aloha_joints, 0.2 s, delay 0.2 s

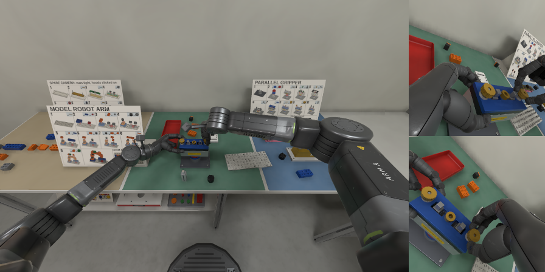R joints 81 22 -91 95 47 -71 69, 525 -9 990, 0 0 -100, 98 19 0, 18, tips 14 29 124, 24 62 126, 6 62 124, -10 40 64, -21 39 58. L joints 30 41 -44 86 110 -25 13, 527 105 953, -1 -94 -34, -100 1 0, 53, tips 16 -13 124, 24 -81 125, 6 -81 125, -10 -43 56, -22 -42 51. Torso joints 377. Base. Head 0 45. Camera 75 1 1471, 71 0 -71, 0 -100 0
[0.531, 0.712, -0.775, 1.508, 1.918, -0.432, 0.224, 0.55, 0.016, -0.013, 0.124, 0.024, -0.081, 0.125, 0.006, -0.081, 0.125, -0.010, -0.043, 0.056, -0.022, -0.042, 0.051, 1.415, 0.384, -1.590, 1.654, 0.822, -1.231, 1.209, 0.19, 0.014, 0.029, 0.124, 0.024, 0.062, 0.126, 0.006, 0.062, 0.124, -0.010, 0.040, 0.064, -0.021, 0.039, 0.058, 0.377, 0.000, 0.000, 0.000, 0.001, 0.784]

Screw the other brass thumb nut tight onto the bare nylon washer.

[0.530, 0.711, -0.775, 1.507, 1.918, -0.431, 0.224, 0.40, 0.017, -0.028, 0.122, 0.023, -0.074, 0.124, 0.006, -0.073, 0.123, -0.010, -0.043, 0.056, -0.021, -0.041, 0.052, 1.374, 0.122, -1.531, 1.420, 0.764, -1.785, 1.887, 0.03, 0.016, 0.040, 0.121, 0.022, 0.054, 0.123, 0.006, 0.058, 0.122, -0.010, 0.040, 0.060, -0.021, 0.040, 0.054, 0.377, 0.000, 0.000, 0.000, 0.000, 0.784]
